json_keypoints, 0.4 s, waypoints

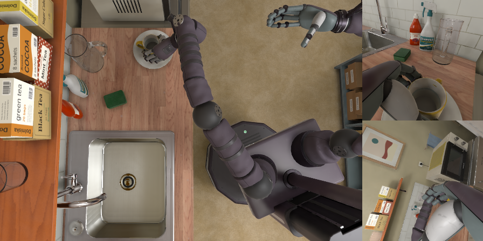R 499 -19 1352, -15 98 12, 92 19 -34, 114, tips 15 -24 137, 21 109 141, 4 109 141, -13 110 136, -28 111 118. L 790 341 956, 58 28 -77, 44 -90 0, 72, tips 16 1 140, 21 -86 141, 4 -86 141, -13 -82 136, -28 -82 120. Camera 319 402 2048, 9 -4 -100, -40 -92 0
{"right": {"points": [517.8, -136.5, 1337.8, 437.3, -31.2, 1374.5, 561.2, -6.3, 1329.3], "thumb": [15.1, -24.4, 137.4], "index": [21.1, 109.2, 140.6], "middle": [3.9, 109.5, 140.5], "ring": [-12.6, 110.0, 135.9], "little": [-28.1, 111.1, 118.1]}, "left": {"points": [720.8, 307.8, 1047.9, 809.9, 299.6, 955.6, 769.8, 382.5, 955.5], "thumb": [16.0, 1.1, 140.1], "index": [21.4, -85.6, 140.8], "middle": [4.1, -86.4, 140.6], "ring": [-12.6, -81.7, 135.6], "little": [-27.6, -81.8, 120.4]}}

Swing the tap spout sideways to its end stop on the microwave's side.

{"right": {"points": [517.9, -136.1, 1337.9, 437.4, -30.8, 1374.5, 561.4, -6.0, 1329.4]}, "left": {"points": [720.8, 308.0, 1046.0, 813.8, 291.4, 953.6, 765.6, 390.9, 953.5], "thumb": [15.0, 10.4, 140.1], "index": [21.4, -93.5, 141.0], "middle": [4.2, -94.9, 140.6], "ring": [-12.6, -94.7, 135.6], "little": [-27.6, -94.8, 120.4]}}
